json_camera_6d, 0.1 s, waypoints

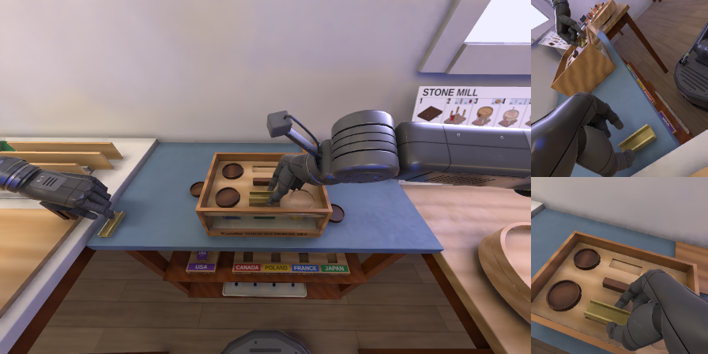R 13 38 397, -47 71 52, 2 -58 81, 10, tips 15 29 124, 15 64 125, 7 45 63, -10 42 56, -22 42 51. L -408 95 438, 11 63 77, -99 5 10, 20, tips 15 -22 125, 16 -71 126, 6 -43 74, -10 -40 66, -22 -39 60. Base. Head 0 32. Camera 430, 0 -70 -72
{"right": {"position": [0.013, 0.038, 0.397], "rotation": [-0.880, -0.397, -0.261, 0.022, -0.583, 0.812], "gripper": 0.010, "thumb": [0.015, 0.029, 0.124], "index": [0.015, 0.064, 0.125], "middle": [0.007, 0.045, 0.063], "ring": [-0.010, 0.042, 0.056], "little": [-0.022, 0.042, 0.051]}, "left": {"position": [-0.408, 0.095, 0.438], "rotation": [-0.020, 0.775, -0.631, -0.994, 0.051, 0.095], "gripper": 0.020, "thumb": [0.015, -0.022, 0.125], "index": [0.016, -0.071, 0.126], "middle": [0.006, -0.043, 0.074], "ring": [-0.010, -0.040, 0.066], "little": [-0.022, -0.039, 0.060]}, "base": [0.000, 0.000, 0.000], "head": [-0.002, 0.561]}

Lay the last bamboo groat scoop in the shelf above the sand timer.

{"right": {"position": [0.012, 0.039, 0.397], "rotation": [-0.879, -0.395, -0.265, 0.020, -0.586, 0.810], "gripper": 0.000, "thumb": [0.015, 0.039, 0.121], "index": [0.016, 0.054, 0.122], "middle": [0.007, 0.044, 0.063], "ring": [-0.011, 0.042, 0.056], "little": [-0.021, 0.041, 0.052]}, "left": {"position": [-0.408, 0.095, 0.438], "rotation": [-0.020, 0.775, -0.631, -0.994, 0.051, 0.095], "gripper": 0.019, "thumb": [0.015, -0.022, 0.124], "index": [0.015, -0.071, 0.125], "middle": [0.006, -0.043, 0.075], "ring": [-0.010, -0.040, 0.066], "little": [-0.021, -0.039, 0.060]}, "base": [-0.001, 0.000, 0.000], "head": [-0.018, 0.547]}
